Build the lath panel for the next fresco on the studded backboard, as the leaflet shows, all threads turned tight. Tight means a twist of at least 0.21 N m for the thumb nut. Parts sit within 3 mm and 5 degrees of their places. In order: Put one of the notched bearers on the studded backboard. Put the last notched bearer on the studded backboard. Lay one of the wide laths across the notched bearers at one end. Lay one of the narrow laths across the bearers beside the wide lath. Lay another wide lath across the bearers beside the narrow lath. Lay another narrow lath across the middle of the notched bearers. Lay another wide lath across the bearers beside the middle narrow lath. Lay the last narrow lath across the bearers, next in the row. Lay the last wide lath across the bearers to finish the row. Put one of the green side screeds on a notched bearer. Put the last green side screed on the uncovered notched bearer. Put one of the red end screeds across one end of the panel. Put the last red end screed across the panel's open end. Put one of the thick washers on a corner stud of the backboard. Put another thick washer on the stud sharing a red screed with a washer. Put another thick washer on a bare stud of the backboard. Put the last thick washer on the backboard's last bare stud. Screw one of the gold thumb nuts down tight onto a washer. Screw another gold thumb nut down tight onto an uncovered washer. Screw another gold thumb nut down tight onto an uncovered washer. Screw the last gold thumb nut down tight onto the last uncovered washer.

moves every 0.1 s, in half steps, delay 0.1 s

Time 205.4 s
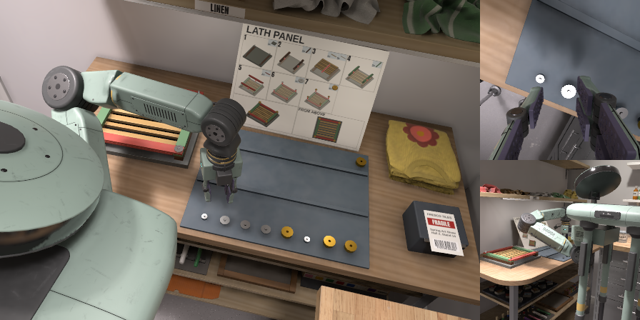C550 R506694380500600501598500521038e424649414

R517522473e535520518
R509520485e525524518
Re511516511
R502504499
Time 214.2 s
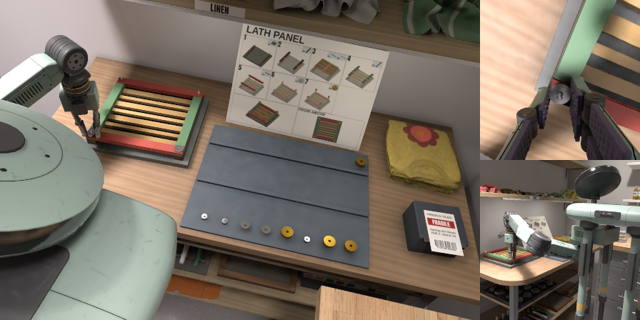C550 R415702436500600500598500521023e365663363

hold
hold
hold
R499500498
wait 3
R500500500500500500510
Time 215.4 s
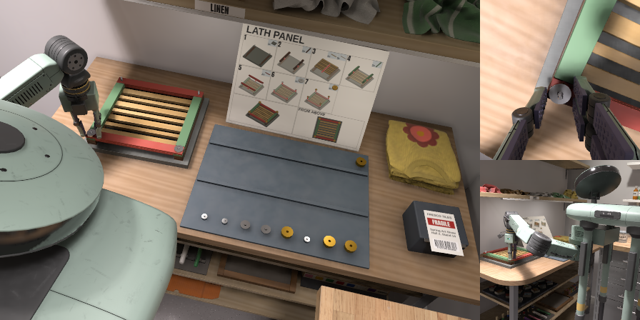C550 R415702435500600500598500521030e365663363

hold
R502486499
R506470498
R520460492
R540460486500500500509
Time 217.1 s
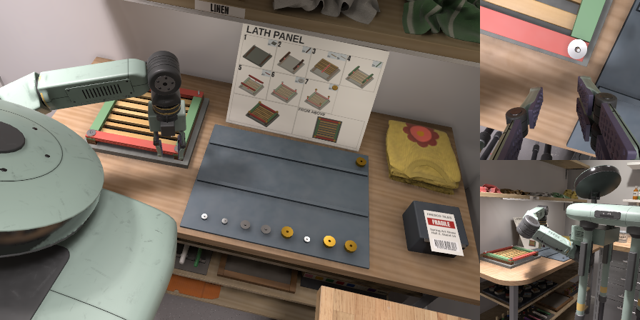C550 R478693411500600500599500513039e391649394

R597500445499506498500e583504570
R589500438e585500560
R585500428500504500500e591502558
R581500424500506500500e597502551
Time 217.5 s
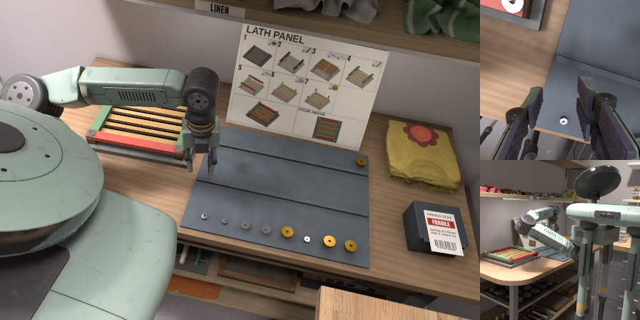C550 R495692400500600500599500510039e405648405

R574500422e600510548
R575500420499504498500e605504539
R569506426499504498500e603508531
R564510430499504498500e599502520
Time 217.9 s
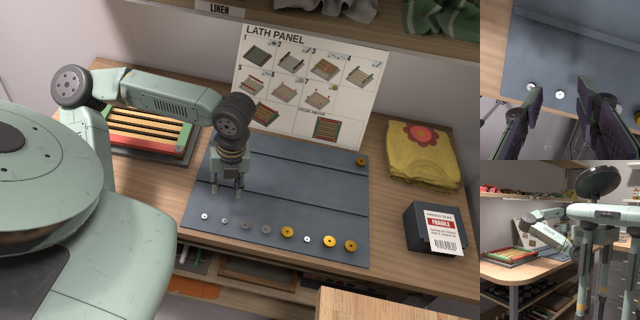C550 R512693383499600500600501506039e427649415

R553518444e581506512
R537522459499502498500e566522514
R524524475e545528514
R512520487e523516508
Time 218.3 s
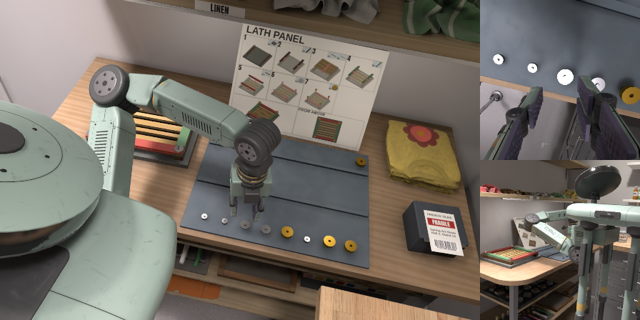C550 R522697372500600500600500504039e446651419

R504512494
hold
hold
hold
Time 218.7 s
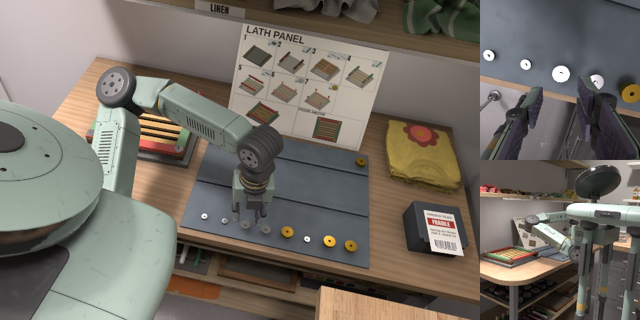C550 R523699371500600500600500504039e449653420

R500514504500500500495
R502530510
R503544512
R501550508
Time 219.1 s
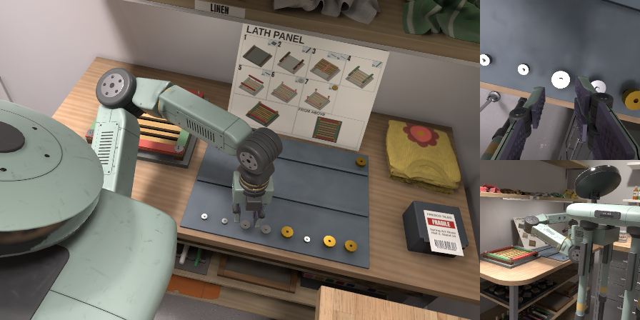C550 R523703372500600500600500505034e448654420

R500542504
R499528503
R498512501
R500504500
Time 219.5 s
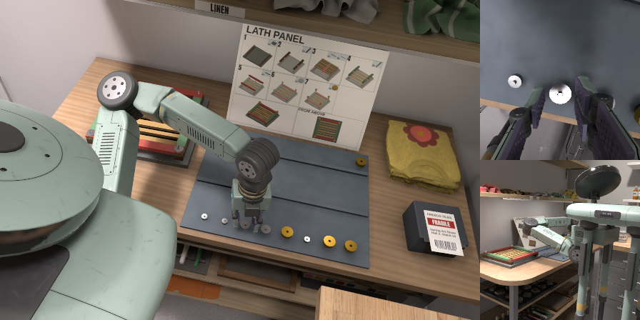C550 R523711373500600500600500504034e447658422

hold
hold
R500500500500500500480
hold
hold
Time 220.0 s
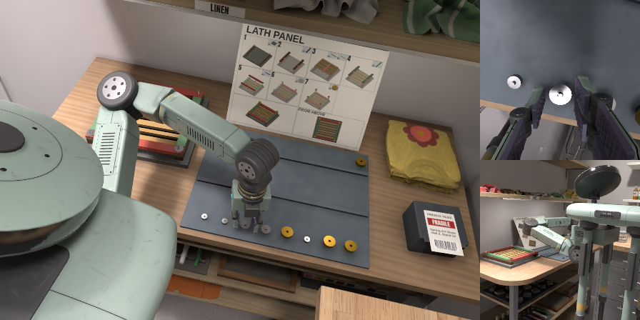C550 R523711373500600500600500505031e447658422

hold
hold
hold
hold
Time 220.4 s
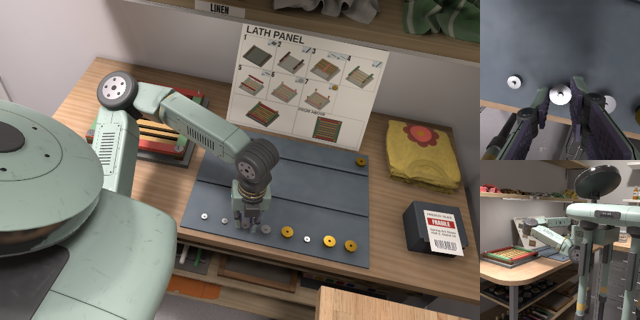C550 R523711373500600500600500505022e447658422

hold
R500486500
R500470500
R499452503e498486494
R493440509e491484493
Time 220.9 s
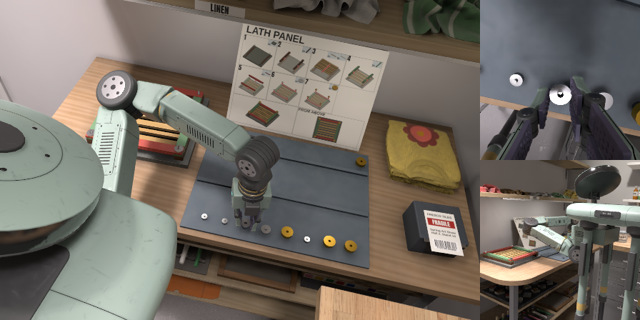C550 R523708373500600500600500504022e447656421

R478434526e470488495
R462438546e449498497
R445458566e428516499
R435482579e412526497
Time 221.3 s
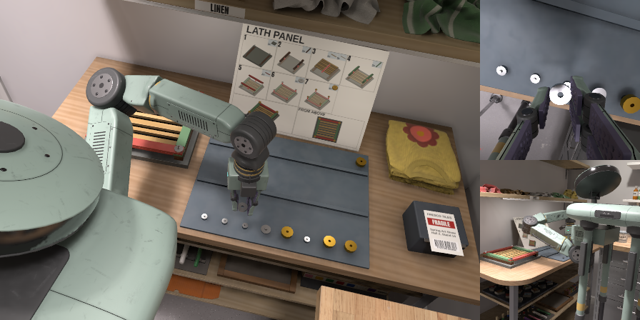C550 R519695378501600500600499504022e441654420

R432496582e400510483
R430500583e401504474
R429500585e401494463
R429502585e411500463
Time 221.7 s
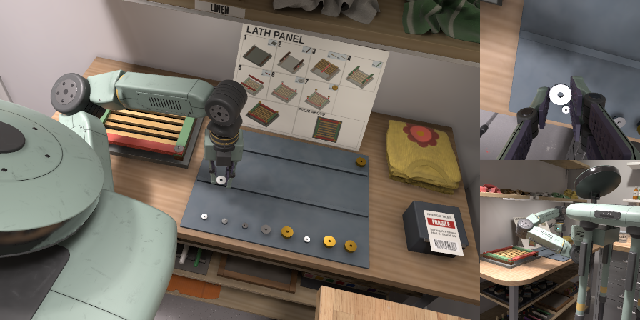C550 R504692395500600500600500504022e421658417

R429500585e418494458
R429500585e430502462
R432500582e441498461
R433502584e447494461
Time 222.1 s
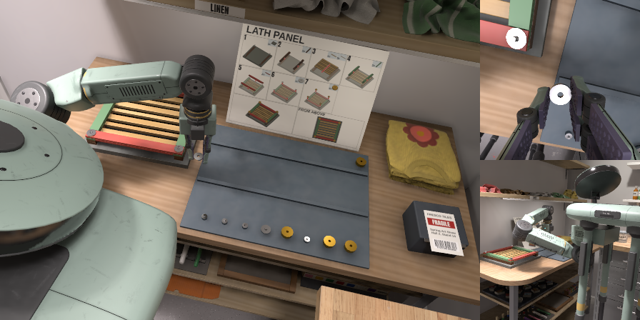C550 R487693416500600499600500504022e400658407

R431500584
R431500584e464500471
R431500584e470490469
R432498582e478496479
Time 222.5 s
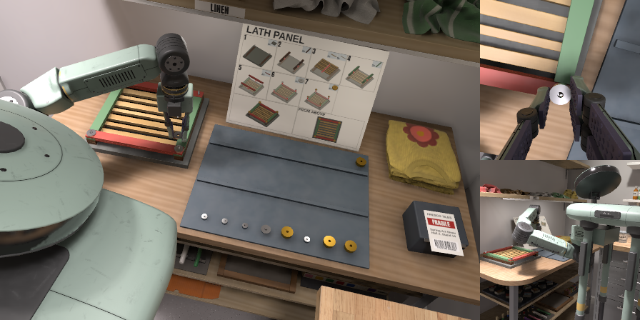C550 R472693434500600499600500504022e392657400

R431500584
R431502584
R433500584
R433500584e502486495
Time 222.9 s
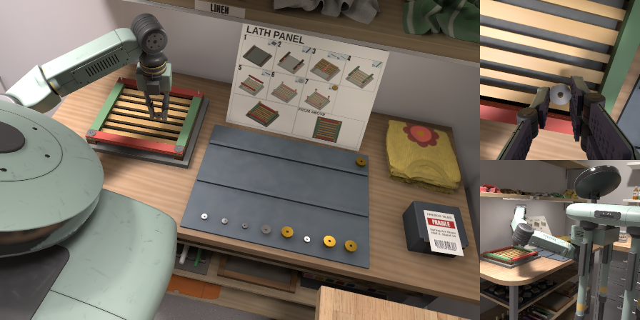C550 R459693449501600499600500504022e389659399

R433500586e507480497
R432498586
R433500586
R435502583
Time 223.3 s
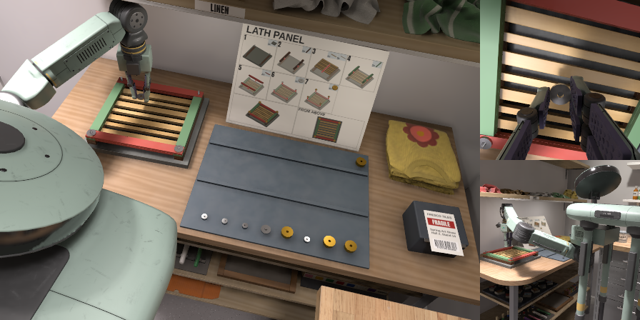C550 R444692467500600499600500504022e391658399

R439502577
R446502569
R457506559
R467510546
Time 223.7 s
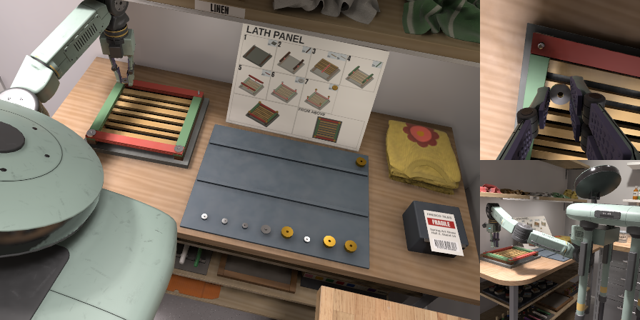C550 R429693485501600499600499505022e398659406

R482516529
R493516516
R500512506
hold
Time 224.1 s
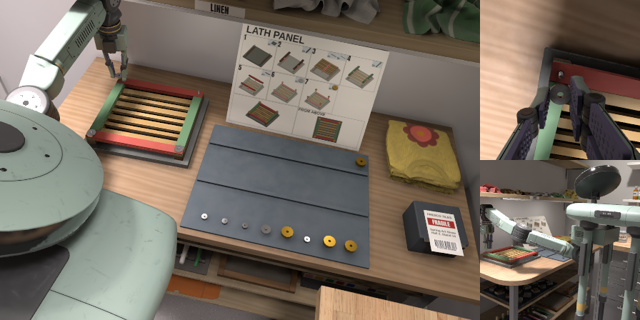C550 R425696490500600500600500504022e399661408

R502500499
hold
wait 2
R501500502
R500502506
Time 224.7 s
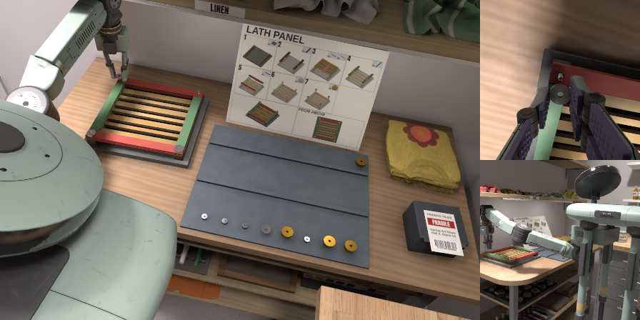C550 R425696490500600500600500505022e399661408

R500504511
R500504511
R500504511
R498504512
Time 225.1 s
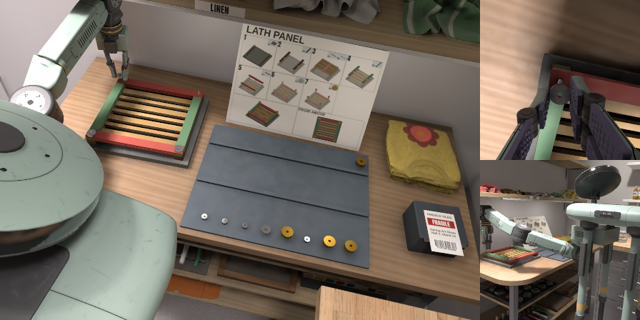C550 R425697493500600500600500505022e401661409

R499506509
R500508504
R500510500
R500510500
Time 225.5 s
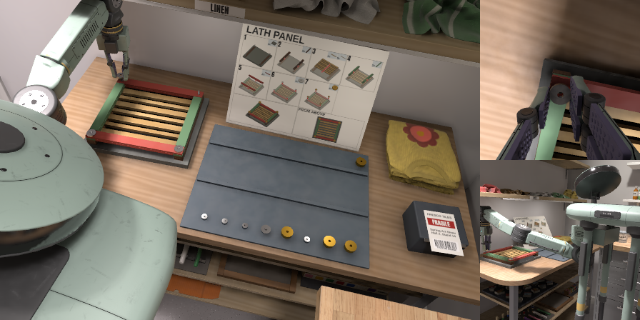C550 R425698494500600500600500504022e402662410

R500510500
R500512500
R500512500
R500512500
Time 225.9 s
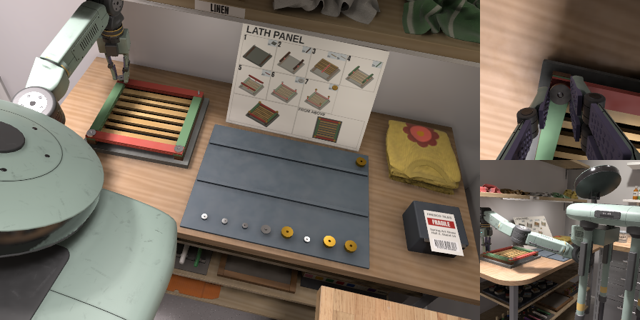C550 R425701494500600500600500505022e401663410

R500512500
R500510500
hold
hold
R500502500500500500510
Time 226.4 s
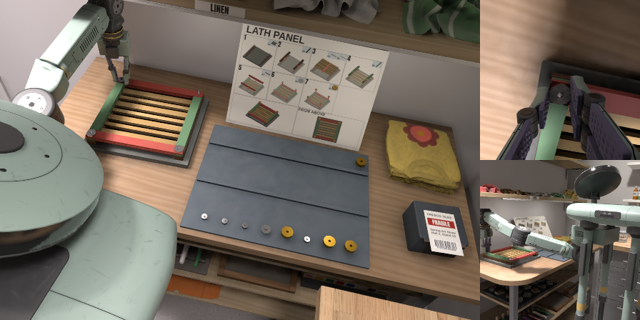C550 R425702494500600500600500505022e401664410

R500500500500500500507
hold
hold
hold
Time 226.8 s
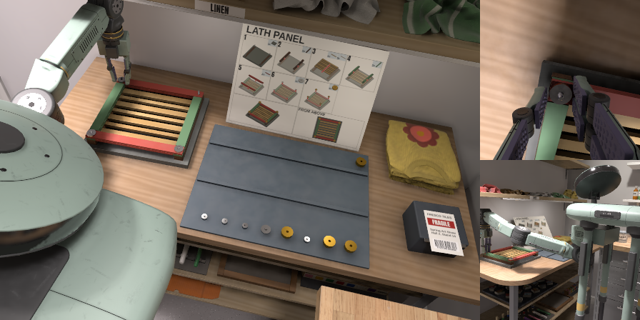C550 R425702494500600500600500504029e401664410

hold
hold
R500486500
R503470497
R517458482
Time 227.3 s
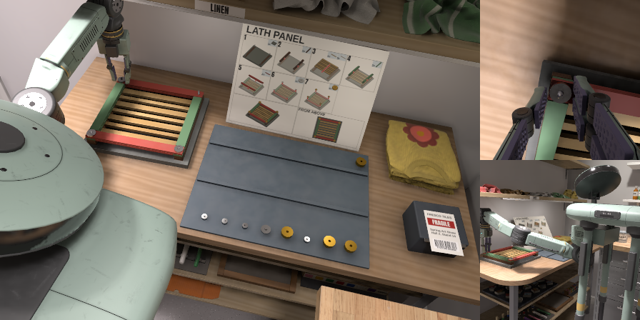C550 R425700494500600500600500505029e401663410

R531458466500500500509
R548470444
R559486428
R569494420
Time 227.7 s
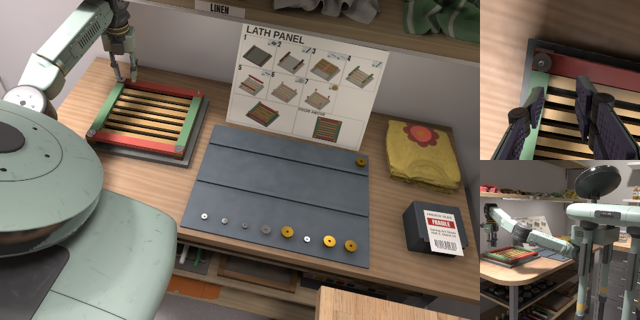C550 R433693485500600501600500504038e399659407

R574498416
R577500414
R577500414
R574500416
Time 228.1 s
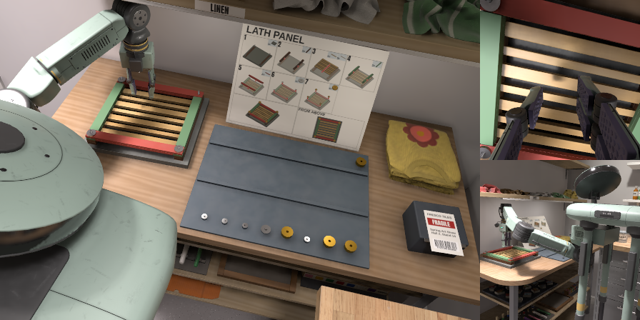C550 R449693467500600501600500504038e393657401

R574500416
R574500416
R575500415e510490504
R577500414
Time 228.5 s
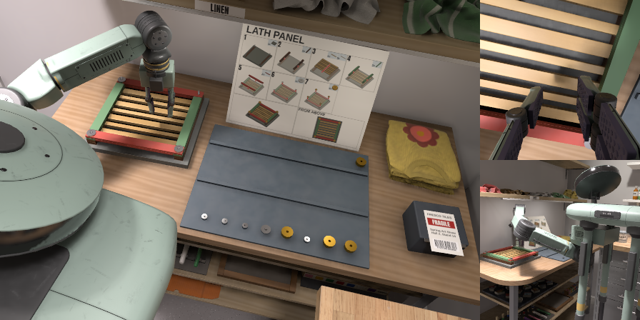C550 R466693447500600501600500505038e393653399

R577500414
R577500414
R577500412e535484516
R575500415e541506533
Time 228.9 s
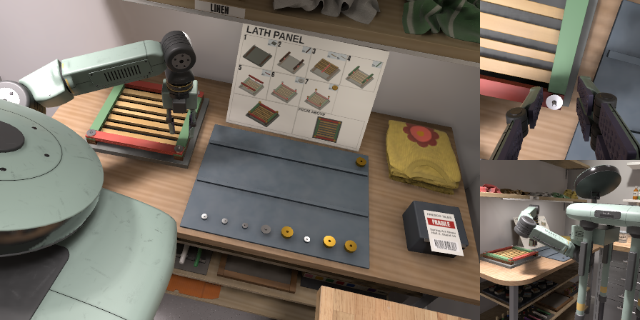C550 R480693431500600501600500505038e396650400

R577500414e549502536
R574500418e555490529
R574500416e565500536
R575500415e574504539
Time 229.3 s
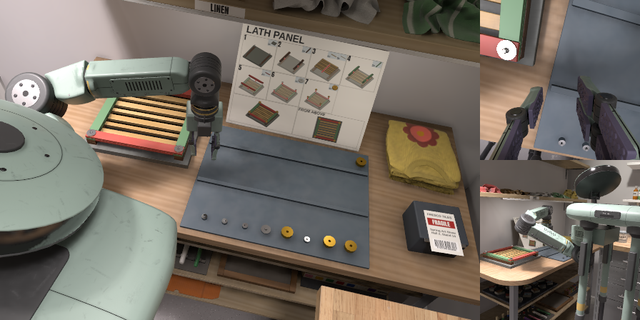C550 R498693410500600501600500505038e410649408

R574500418e584508541
R575498415e592502536
R575500415e600508533
R575502415e603496520
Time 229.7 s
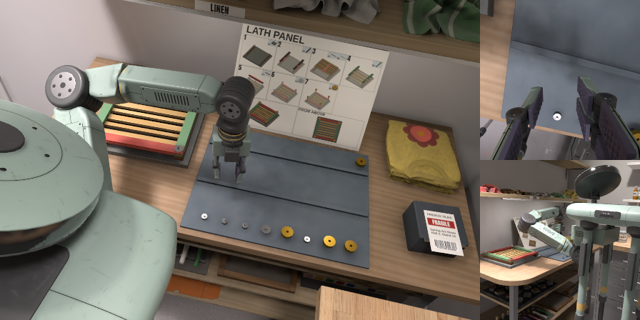C550 R512692395500600501600500505038e424649414

R574502416e607498514
R569504420e605504509
R564508429e596504502
R552516442e584518505
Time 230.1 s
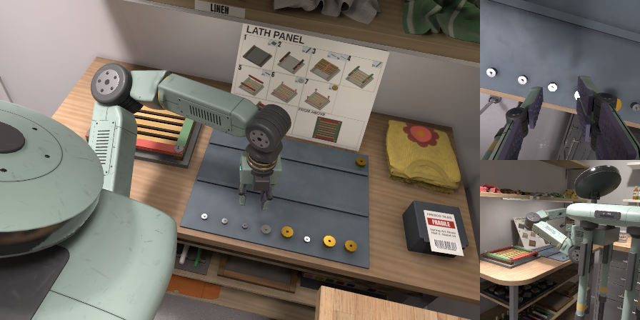C550 R528693377500600500600500505038e447649418

R540522455e567524505
R525524472e540520503
R513520484
R504512494
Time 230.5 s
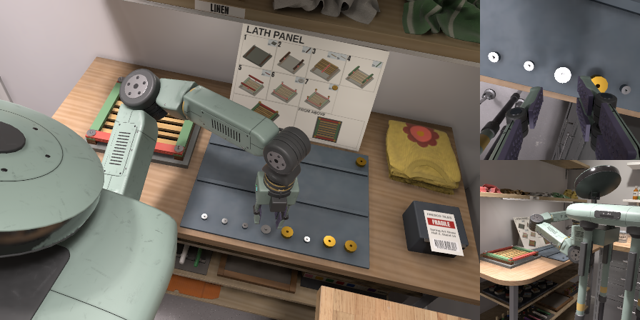C550 R536698368500600500600500505038e462653418

hold
hold
hold
R500514506500500500496
R502532510
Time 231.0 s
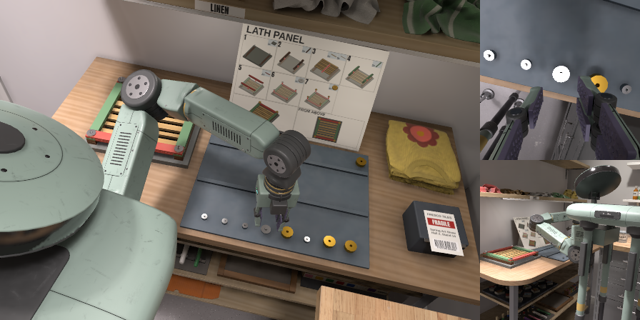C550 R536699368500600500600500505038e462653419

R500546511
R499550509
R500542504
R501528502
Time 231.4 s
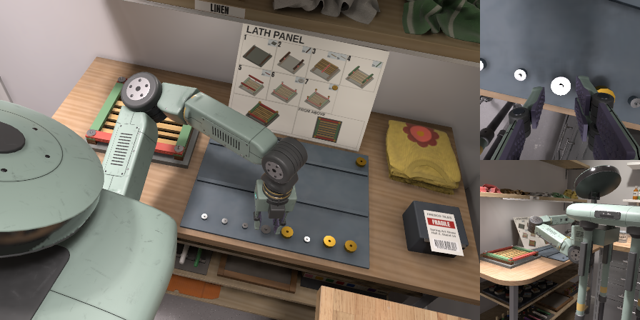C550 R536707370500600500600500505034e461657420

R500514500
R500504500
hold
R500500500
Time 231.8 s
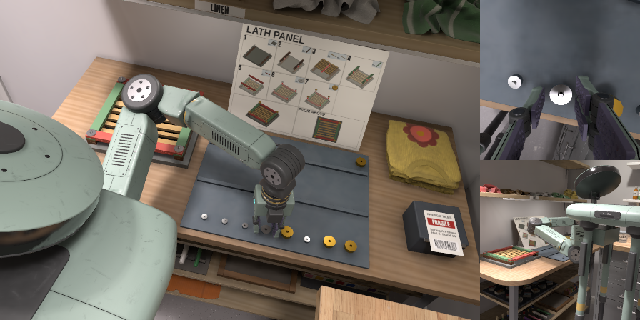C550 R536711370500600500600500505034e461658421

R500500500500500500479
hold
hold
hold
hold
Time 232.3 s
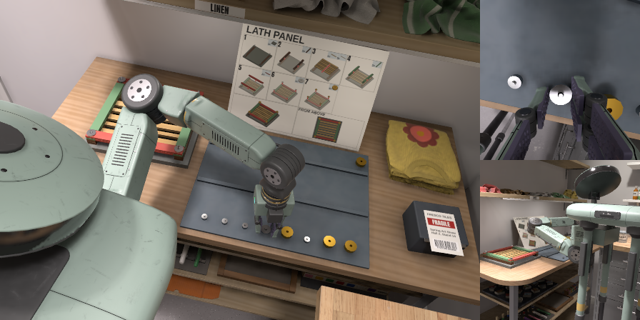C550 R536711370500600500600500505023e461658421

hold
hold
hold
R500486500
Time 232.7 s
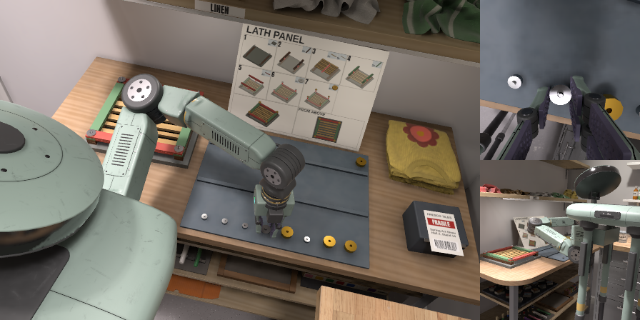C550 R536711370500600500600500505022e461658421

R500468500
R500450504e498484494
R495440513e493484494
R486434534500498500500e475484497
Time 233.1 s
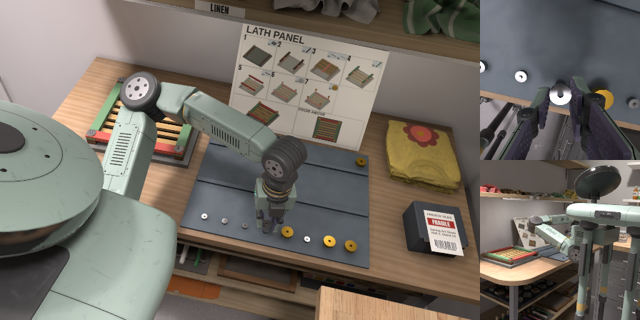C550 R536704371500600500600500505022e461656420

R475438556500496500500e455490501
R465460579500496500500
R459482595501496502500
R455496602501496502500
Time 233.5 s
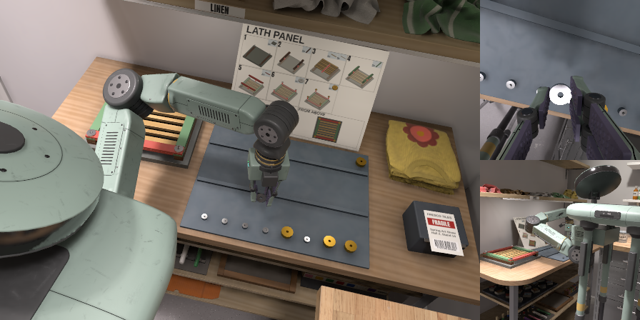C550 R529693387501600500600499507022e448655421

R455500601501496502500
R455500602500494500500e428500493
R457500600502494499500e433494489
R455500602503494501500
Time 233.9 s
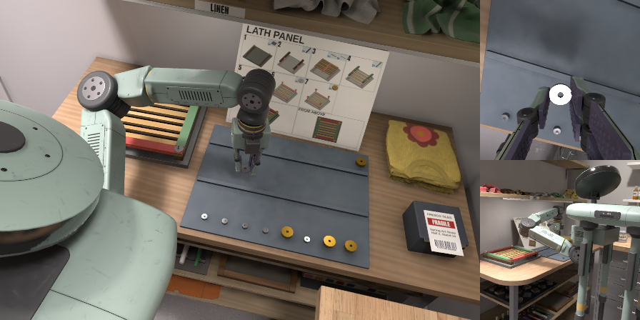C550 R519692409501600499599500511022e433657420

R457502600501496502500
R457502600500496500500e455490484
R454500599502494499500e458484482
R455498601
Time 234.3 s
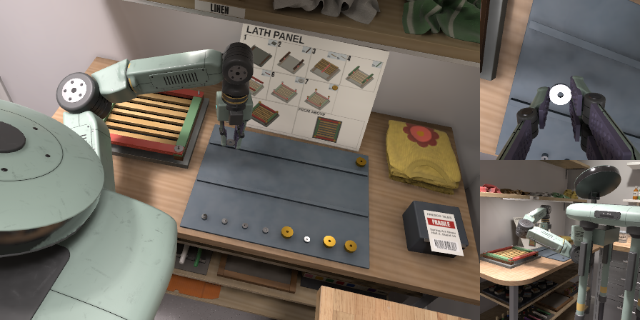C550 R510693428500600499599500514022e426658419

R458500599503496501500
R458502599503494501500
R458500597502494499500
R455500601500496500500
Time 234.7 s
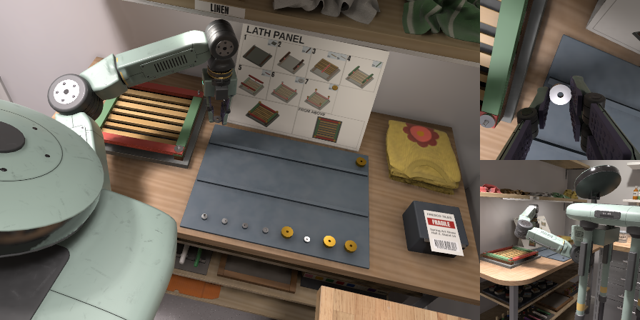C550 R501692449500600500598500518022e421659418

R455502602501496502500
R461502594503496501500
R467502583
R472506568
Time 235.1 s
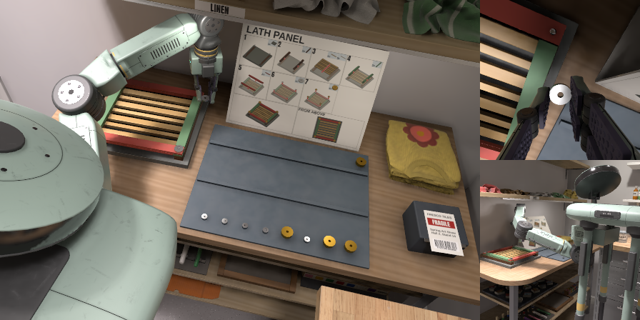C550 R491693470500600499598500521022e422660419

R478512552
R489514532
R496516517
hold
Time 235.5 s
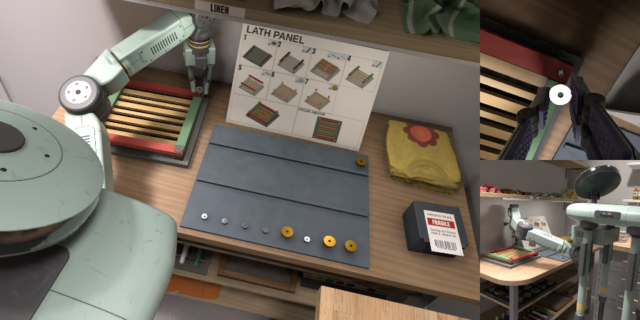C550 R487695480500600500598500521022e425661420

R501504502500498500500
hold
hold
hold
R499502503
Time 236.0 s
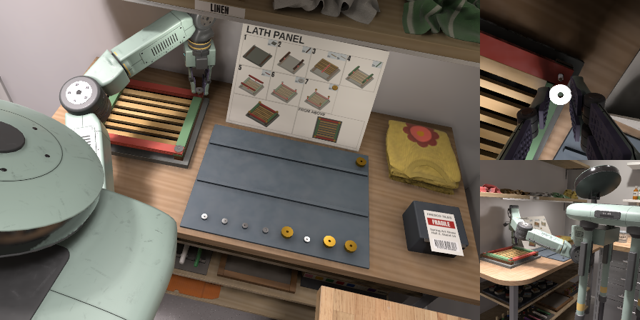C550 R487696480500600500598500522022e425662420

R497502508
R498504512
R498504512
R498504512
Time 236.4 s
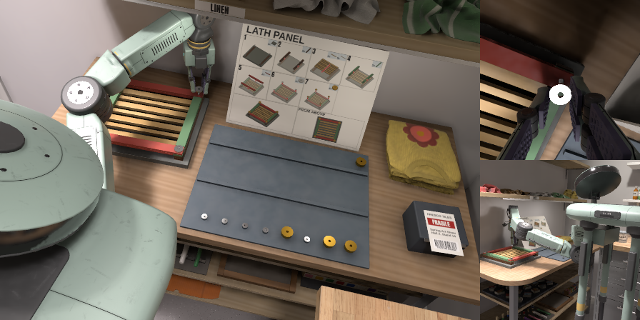C550 R487697482500600500598500522022e426662421

R499504509
R500508504
R501510502
R500510500
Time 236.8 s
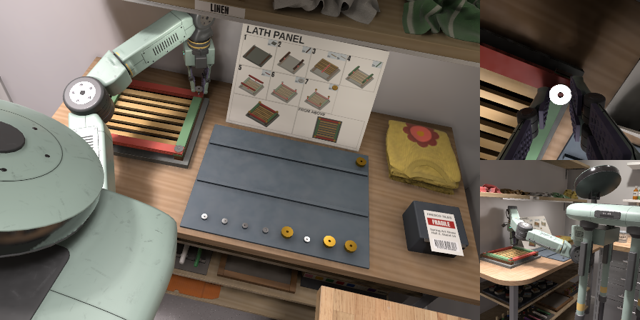C550 R487698483500600500598500522022e427663421

R500512500
R500512500
R500512500
R500510500
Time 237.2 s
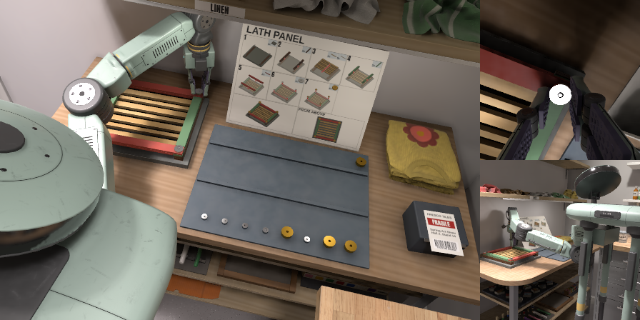C550 R487700483500600500598500522022e426664421

R500510500
R500512500
hold
R500500500
